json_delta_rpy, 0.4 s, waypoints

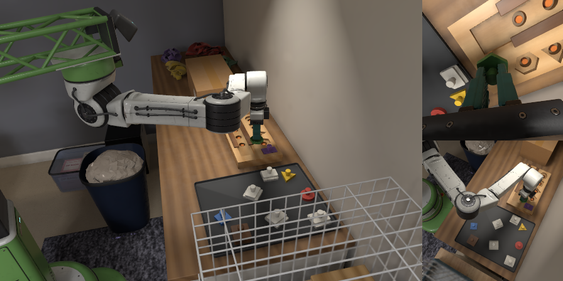R 861 -57 121, -1 0 -100, 60 80 -1, 18. Base. Camera 213 -928 852, 38 73 -57, 86 -50 -7

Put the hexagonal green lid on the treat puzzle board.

{"arm": {"position": {"x": 63.1, "y": 36.4, "z": -28.0}, "rotation": {"roll": -0.3, "pitch": -0.6, "yaw": -4.6}, "grip": 0.00}}
